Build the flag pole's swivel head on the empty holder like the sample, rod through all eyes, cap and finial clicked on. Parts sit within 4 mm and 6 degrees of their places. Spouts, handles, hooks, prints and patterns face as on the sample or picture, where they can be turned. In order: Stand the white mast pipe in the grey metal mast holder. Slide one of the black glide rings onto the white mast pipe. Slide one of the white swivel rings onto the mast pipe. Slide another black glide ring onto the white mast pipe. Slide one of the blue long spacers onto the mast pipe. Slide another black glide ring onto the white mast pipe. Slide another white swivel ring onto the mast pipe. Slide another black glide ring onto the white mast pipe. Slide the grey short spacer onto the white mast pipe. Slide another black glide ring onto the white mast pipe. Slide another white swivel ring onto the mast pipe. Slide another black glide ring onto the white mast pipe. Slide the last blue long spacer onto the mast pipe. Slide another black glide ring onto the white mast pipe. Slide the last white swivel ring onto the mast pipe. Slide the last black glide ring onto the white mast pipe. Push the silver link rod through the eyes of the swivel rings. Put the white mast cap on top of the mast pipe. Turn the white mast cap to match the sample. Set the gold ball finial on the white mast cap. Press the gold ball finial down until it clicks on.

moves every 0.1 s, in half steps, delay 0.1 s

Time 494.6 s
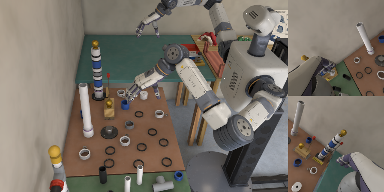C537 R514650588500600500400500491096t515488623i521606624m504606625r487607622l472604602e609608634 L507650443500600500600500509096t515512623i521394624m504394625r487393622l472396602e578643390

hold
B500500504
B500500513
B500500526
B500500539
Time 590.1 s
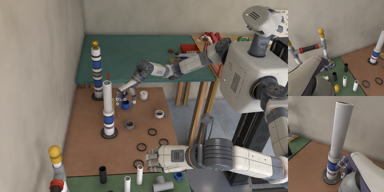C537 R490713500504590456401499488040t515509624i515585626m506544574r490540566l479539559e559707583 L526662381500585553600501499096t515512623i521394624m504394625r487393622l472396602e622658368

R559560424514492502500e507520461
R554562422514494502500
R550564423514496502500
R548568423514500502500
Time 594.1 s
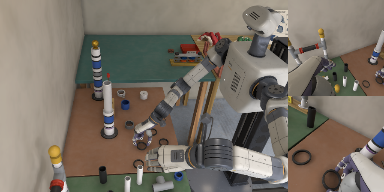C537 R509746471501597476400499493031t515515624i515578625m506544571r490541563l479540557e566717559 L526662381500585553600501499096t515512623i521394624m504394625r487393622l472396602e622658368

R471396512i501498500e457458498
R466390515e453452496
R462390517e453450494
R462390517e455448492
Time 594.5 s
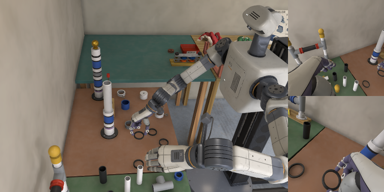C537 R503725473501597476400499492031t515515624i515578625m506544572r490541564l478540557e557708559 L526662381500585553600501499096t515512623i521394624m504394625r487393622l472396602e623658368

R462388517500498498500e455442494
R462388517e448424505
R462390519500498500500e444410517
R462390519e446402521
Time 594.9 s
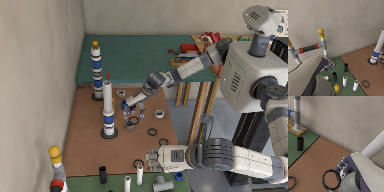C537 R495703477502597476400499491031t515515624i515578625m506544572r490541564l478540557e547694559 L526662381500585553600501499096t515512623i521394624m504394625r487393622l472396602e623658368

R462392521498498500500e452400522
R462390521e463408513
R457392526e474420503
R451396529500498500500e481428494
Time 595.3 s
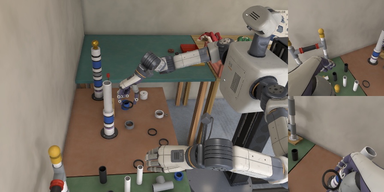C537 R487678482502597475400499490031t515515624i515578625m506544572r490541564l478540557e539676562 L526662381500585553600501499096t515512623i521394624m504394625r487393622l472396602e622658368

R442408534e483428496
R433420541502496500500e487434496
R424446548e492448499
R422474551502498502500e495460505
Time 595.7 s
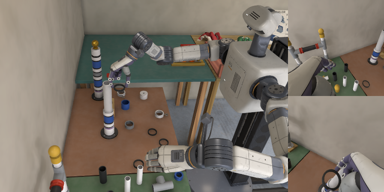C537 R476663488503597476401500488031t515515624i515578625m506544572r490541564l478540557e537663561 L526662381500585553600501499096t515512623i521394624m504394625r487393622l472396602e623658368

R437500543500500502500e499486508
R457514530e500506500
R480514515
hold
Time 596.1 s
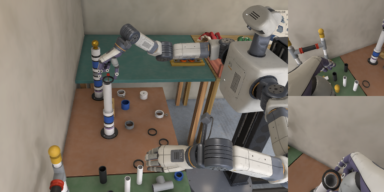C537 R465663496502597476401499488031t515515624i515578625m506544572r490541564l478540557e536661561 L526662381500585553600501499096t515512623i521394624m504394625r487393622l472396602e623658368

hold
hold
hold
R500510498
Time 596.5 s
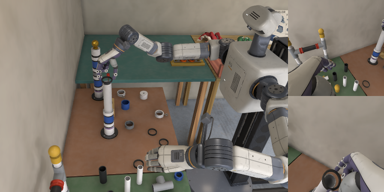C537 R464663496502597476401499488031t515515624i515578625m506544572r490541564l478540557e536662561 L526662381500585553600501499096t515512623i521394624m504394625r487393622l472396602e623658368

R499520496
R500522498
R500520500
R500518500498500498500
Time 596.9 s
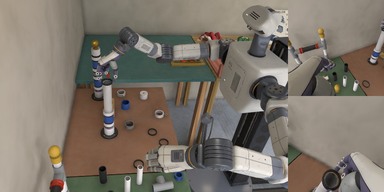C537 R464666496502597476401499488031t515515624i515578625m506544572r490541564l478540557e537664562 L526662381500585553600501499096t515512623i521394624m504394625r487393622l472396602e623658368

R500518500494500499500
R499514504486500498500
R499514506477500497500
R499514506469500496500
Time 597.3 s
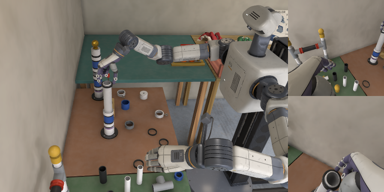C537 R464670496503595470401499488031t515515624i515578625m506544572r490541564l478540557e538669564 L526662380500585553600501499096t515512623i521394624m504394625r487393622l472396602e623658368

R499516504465500496500
R499528506465500496500
R499544506467500496500
R500568502477500497500
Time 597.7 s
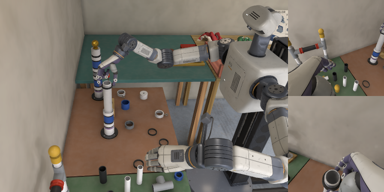C537 R464674496505586449401499488031t515515624i515578625m506544572r490541564l478540557e541679569 L526662381500585553600501499096t515512623i521394624m504394625r487393622l472396602e623658368

R500588502
R500604500
R500610500
R502604498
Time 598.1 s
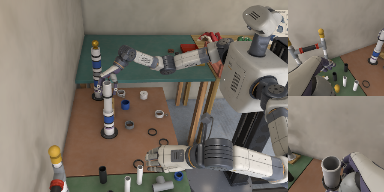C537 R464694496506582443401499488031t515515624i515578625m506544572r490541564l478540557e546691571 L526662381500585553600501499096t515512623i521394624m504394625r487393622l472396602e623658368

R502588500e521538509
R502564500e515524508
R500540500t501502500i500499500
R500518498t500501500
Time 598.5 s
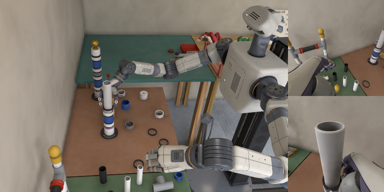C537 R464708496506582443401499488031t514515624i515578625m506544572r490541564l478540557e549697572 L526662381500585553600501499096t515512623i521394624m504394625r487393622l472396602e622658368

Rt500499500i500501500
R500500500t500496500i500503500
Rt500497500
hold
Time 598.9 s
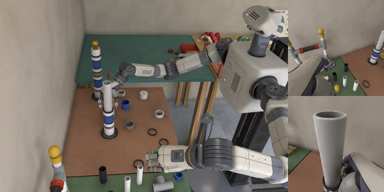C537 R464709496506582443401499488034t514513624i515580625m506544572r490541564l478540557e550697572 L526662381500585553600501499096t515512623i521394624m504394625r487393622l472396602e623658368

Ri500501500m500500501r500500501l500500501
Ri500501500m500500502r500500502
Rl500500501
Rl501500501
Rm500500501
hold
R501494506498500500500t501497500i500503500r500499500
R502484518496500499500
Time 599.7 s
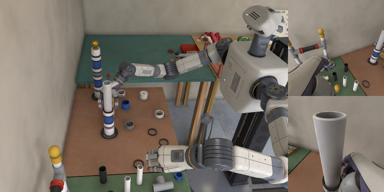C537 R464708497506582443401499488038t515510624i515583625m506544574r490540566l479540559e550697573 L526662380500585553600501499096t515512623i521394624m504394625r487393622l472396602e623658368

R513478537494498499500
R527478553492496499500t500499500
R547490564490496499500
R561510569490494497500
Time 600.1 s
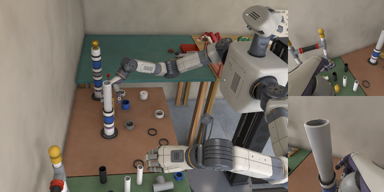C537 R469705505507579439401499487040t515509624i515585625m506544574r490540566l479540559e553700582 L526662381500585553600501499096t515512623i521394624m504394625r487393622l472396602e623658368

R568538560490494497500
R563564538492494499500
R557586517494496499500
R551598501496498499500
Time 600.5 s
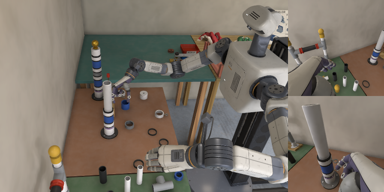C537 R482716514510575435401499483040t515509624i515585625m506544574r490540566l479540559e566709593 L526662381500585553600501499096t515512623i521394624m504394625r487393622l472396602e623658368

R546604494
R539604493
R529590494
R516568496498498500500
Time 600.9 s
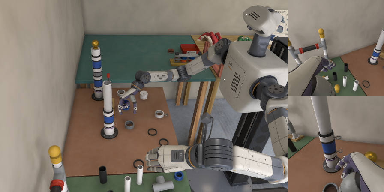C537 R490737513511574434401499483040t515509624i515585625m506544574r490540566l479540559e577717594 L526662381500585553600501499096t515512623i521394624m504394625r487393622l472396602e623658368

R506542497
hold
hold
hold
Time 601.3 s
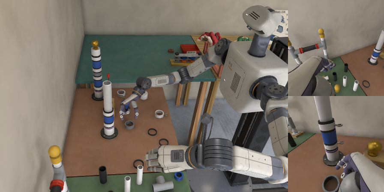C537 R491741512511574433402499482040t515509624i515585625m506544574r490540566l479540559e578718594 L526662381500585553600501499096t515512623i521394624m504394625r487393622l472396602e623658368

R501508494502500500500
R504520487t500501500i500499500
R504532485t500506500i500495500m500500499r500500499
R503536492t500501500i500499500m500500501r500501500
R501530496t500505500i500496500m500500499
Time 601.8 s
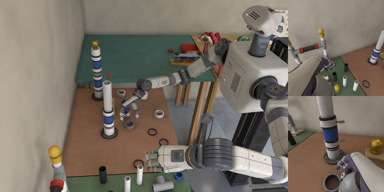C537 R491745510511574434402499482036t515511624i515582625m506544574r490540565l479540559e579720592 L526662381500585553600501499096t515512623i521394624m504394625r487393622l472396602e623658368

R500522500502500500500t500499500i500501500m500500501r500500501
R500512500
Rt500499500i500501500
hold
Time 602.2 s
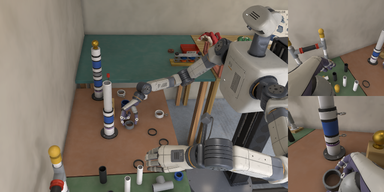C537 R491749510512575435402499482036t515511624i515582625m506544575r490540566l479540559e579720591 L526662381500585553600501499096t515512623i521394624m504394625r487393622l472396602e623658368

Rt500505500i500495500m500500499
Rt500505500
Rt500505500i500495500
Rt499500500i500499500
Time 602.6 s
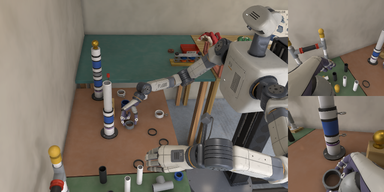C537 R491749510512575435402500482032t515514624i515579626m506544574r490540566l479540559e579720591 L526662381500585553600501499096t515512623i521394624m504394625r487393622l472396602e623658368

Rt500504500i500495500m500500499r500500499
Rt501507499i501493499m500500497r500500497l500500497
hold
Rt501508499i501492499m500500497r500500497
Rm500500497r500500497l500500498
Rm500500497r500500497l500500498
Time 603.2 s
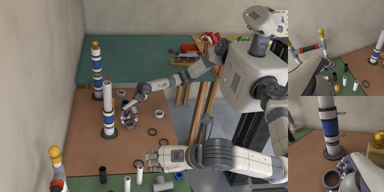C537 R491749510512575435402500482030t515516624i515577625m506544570r490540562l479540556e579720591 L526662381500585553600501499096t515512623i521394624m504394625r487393622l472396602e623658368

Rm500500497r500500497l500501498
hold
R500492500m500500497r500501498l500501498
R498476498500498500500
R496450499
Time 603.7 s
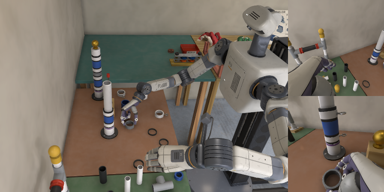C537 R492748510512575435402500482030t515516624i515577625m506544566r491540559l478541553e579720591 L526662381500585553600501499096t515512623i521394624m504394625r487393622l472396602e623658368

R492422497m500501499r499501499
R489402495
R487390494
R487388494
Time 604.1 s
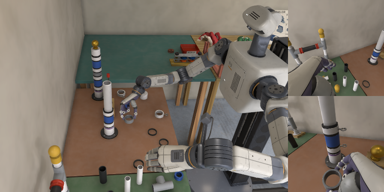C537 R490732510512575435402499481030t515516624i515577625m506545565r490541558l478541553e573715592 L526662381500585553600501499096t515512623i521394624m504394625r487393622l472396602e623658368

R487386494
R485386494
R485388494
R483386494
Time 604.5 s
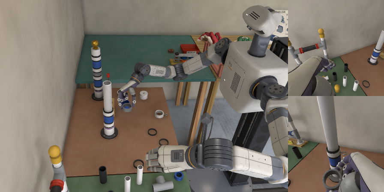C537 R487710508512575435402499481030t515516624i515577625m506545565r490541558l478541553e564708591 L526662381500585553600501499096t515512623i521394624m504394625r487393622l472396602e623658368

R483386496
R483388496498500498500e450442488
R482388498
R478388499
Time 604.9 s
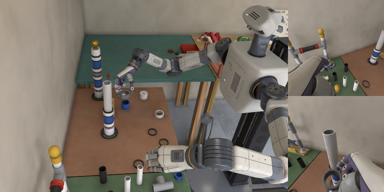C537 R484687507512574434402500481030t515516624i515577625m506545565r490541558l478541553e554697588 L526662381500585553600501499096t515512623i521394624m504394625r487393622l472396602e623657368

R473388495
R466400488
R457416481
R445440469
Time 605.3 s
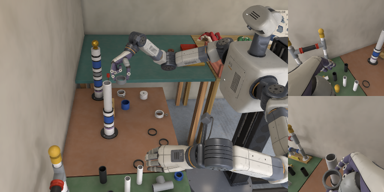C537 R478666506513574434402500481030t515516624i515577625m506545565r490541558l478541553e544683581 L526662381500585553600501499096t515512623i521394624m504394625r487393622l472396602e623657368

R437468454
R441494453500502502500
R455512462
R473516477
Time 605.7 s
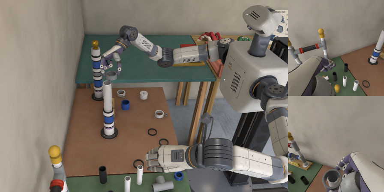C537 R466661497512574434402500481030t515516624i515577625m506545565r490541558l478541553e540675571 L526662380500585553600501499096t515512623i521394624m504394625r487393622l472396602e623657368

hold
hold
hold
hold
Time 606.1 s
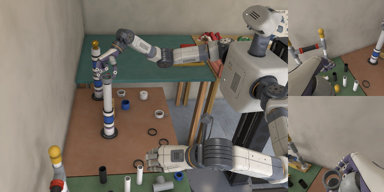C537 R464662496512574434402499482030t515516624i515577625m506545565r490541558l478541553e539675570 L526662381500585553600501499096t515512623i521394624m504394625r487393622l472396602e623657368

R500510500
R498518502
R498522502
R500518502
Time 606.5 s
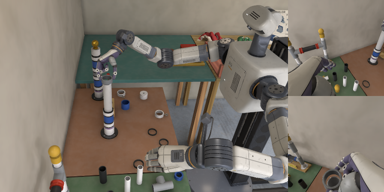C537 R464664496512574434402499482030t515516624i515577625m506545565r490541558l478541553e540677570 L526662381500585553600501499096t515512623i521394624m504394625r487393622l472396602e623657368

R502518500
R500522500
R500538500
R500554500
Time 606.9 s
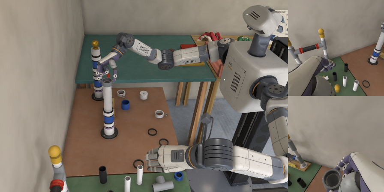C537 R464669496512574434402499482030t515516624i515577625m506545565r490541558l478541553e541680571 L526662381500585553600501499096t515512623i521394624m504394625r487393622l472396602e623657368

R500576500
R500594500
R500606500
R500608500
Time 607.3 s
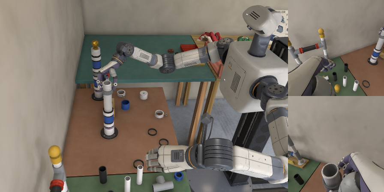C537 R464684496512574434402499482030t515516624i515577625m506545565r490541558l478541553e545689572 L526662381500585553600501499096t515512623i521394624m504394625r487393622l472396602e623657368

R500596502
R500580500
R500556500
R502534500t501506500i500494500r500501499
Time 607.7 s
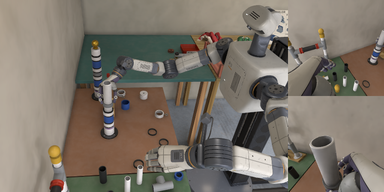C537 R464704496512574434402499482030t515516624i515577625m506545565r490541558l478541553e550697572 L526662381500585553600501499096t515512623i521394624m504394625r487393622l472396602e623657368

R500516500t500502500i500498500
R500504500t500499500i500501500r500499500
Rt500497500i500503500r500499500
Rt500497500i500503500
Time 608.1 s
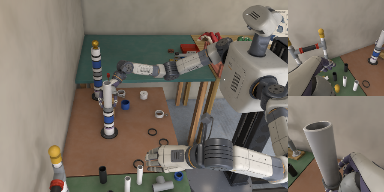C537 R464706496512574434402499482032t515514624i515579626m506545565r490541558l478541553e550698572 L526662381500585553600501499096t515512623i521394624m504394625r487393622l472396602e623657368

hold
Rm500499504r500500502l500499502
Ri500501500m500500506l501498503
Rm500499507r500499506l501498503
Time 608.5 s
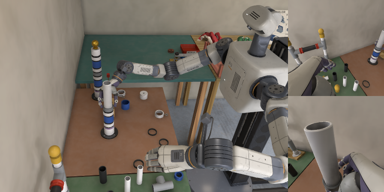C537 R464706496512574434402499482035t515512624i515581626m506544567r490541559l478540554e550698572 L526662381500585553600501499096t515512623i521394624m504394625r487393622l472396602e623657368

Rm500500505l501498503
Rm500500504r500500504l500500502
Rm500500502r500500502l500500502
Rr500500502
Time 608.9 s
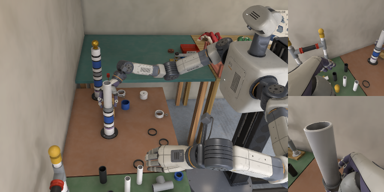C537 R464706496512574434402499482036t515512624i515582626m506544574r490540565l479538558e550698572 L526662381500585553600501499096t515512623i521394624m504394625r487393622l472396602e623657368

Rl500500502
R501494506502500500500t500497500i500503500
R500484516506500501500
R508476533510502503500e496486533
R523480551517504504500
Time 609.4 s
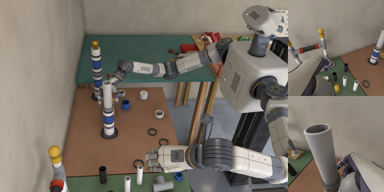C537 R465703499511577437402499482039t515509624i515584626m506544574r490540566l478539559e550696575 L526662380500585553600501499096t515512623i521394624m504394625r487393622l472396602e623658368

R542496561525506503500
R566518558529504504500
R584536537529502504500
R597550514529498504500
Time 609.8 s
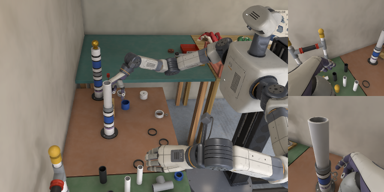C537 R476706511506587451401499485040t515509624i515584626m506544574r490540566l478539559e555699588 L526662381500585553600501499096t515512623i521394624m504394625r487393622l472396602e623658368

R600558493525494503500
R600562479521492503500
R597566471518492502500
R593566470514494502500
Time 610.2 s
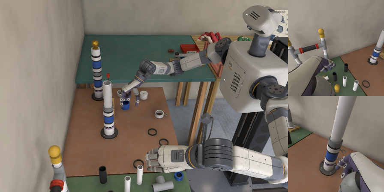C537 R496718508505594465402499481040t515509624i515584626m506544574r490540566l478539559e563706592 L526662381500585553600501499096t515512623i521394624m504394625r487393622l472396602e623658368

R591570470512496500500
R591572470510498501500
R587572472510498501500
R581574475508500501500
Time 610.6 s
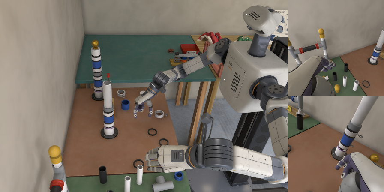C537 R514732503505596473402499480040t515509624i515584626m506544574r490540566l478539559e571714592 L526662381500585553600501499096t515512623i521394624m504394625r487393622l472396602e623658368

R566568479506500501500
R545554486e526520499
R523534493502500500500
R508516499502500500500
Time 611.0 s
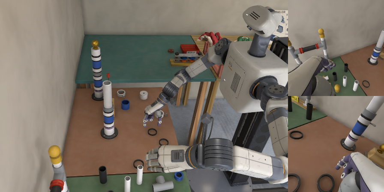C537 R524743500504597476402499480040t515509624i515584626m506544574r490540566l478539559e577718592 L526662381500585553600501499096t515512623i521394624m504394625r487393622l472396602e622658368

hold
hold
hold
R499516494t500503500i500498500
R501530490500502500500t500508500i500493500m500500499r500500499l501501499
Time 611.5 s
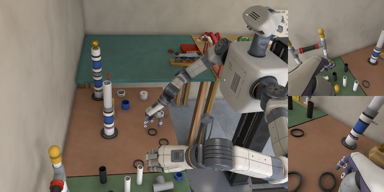C537 R524745500504597476402499480039t515509624i515584626m506544574r490540566l478539559e577719592 L526662381500585553600501499096t515512623i521394624m504394625r487393622l472396602e622658368

R501536492t500503500i500498500m500500501r500500501l501500500
R501528496t500507500i500494500m500500499r500500499l501500499
R500516500t500497500i500502500m500500501r500500501l500500501
R500506500t500497500
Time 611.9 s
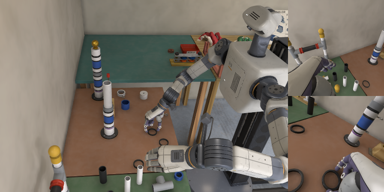C537 R524750499504597476402499480031t515515624i515579626m506544574r490540565l479539559e579720591 L526662381500585553600501499096t515512623i521394624m504394625r487393622l472396602e622658368

Rt500496500i500503500
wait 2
Rt500505500i500495500
hold
Ri500495500
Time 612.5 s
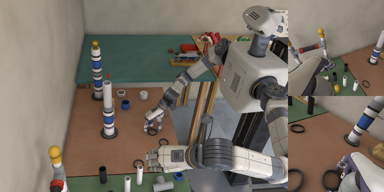C537 R524750499504597476402499480033t516514624i515580626m506544574r490540566l479539560e579720591 L526662381500585553600501499096t515512623i521394624m504394625r487393622l472396602e622658368

Rt499500500
Rt499502500i500496500m500500499r500500499l500500499
Rm500500498r500500498l500500498
Rt499503500m500500497r500500497
Rt500504499m500500497l501500498
Rr500501498
